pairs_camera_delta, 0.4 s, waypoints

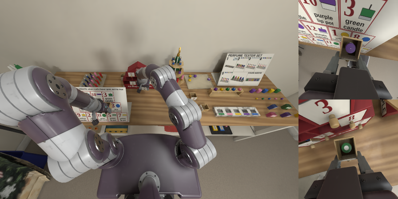R -41 -98 863, 4 31 95, 99 11 -8, 52. L -291 77 660, 0 31 95, 100 -1 0, 52. Base. Head 0 57. Camera 788, 0 -54 -84

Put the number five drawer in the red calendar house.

R: position x=-6 y=-3 z=+20 rotation rx=+0.0 ry=+0.0 rz=+0.3 grip=-10 | L: position x=+0 y=+0 z=+0 grip=-10 | base forward=+0 left=+0 turn_left=+0.0
